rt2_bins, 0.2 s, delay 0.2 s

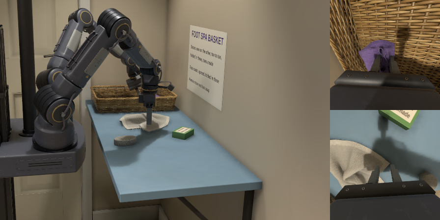R 442 -16 49, 0 0 -100, -25 -97 0, 31. L 527 455 33, 39 10 -91, -92 10 -38, 24. Base. Camera 49 -1615 538, 27 93 -26, 96 -27 4

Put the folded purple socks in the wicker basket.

0 129 128 115 129 128 129 183 119 128 138 128 128 128 135 128 128 128
